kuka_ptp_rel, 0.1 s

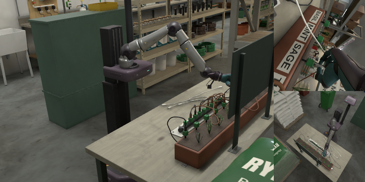R joints -27 64 -9 78 5 -37 -71, 775 233 155, 88 -33 -33, 36 93 4, 1, tips 17 36 106, 19 57 108, 6 45 63, -10 43 56, -22 42 51. Torso joints 738. Base. Camera 1397 -1397 845, -62 68 -38, 75 66 -6

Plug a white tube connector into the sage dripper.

PTP_REL {A1 0.40, A2 0.36, A3 0.35, A4 0.02, A5 -0.47, A6 -0.78, A7 0.63}
GRIP(0.0)
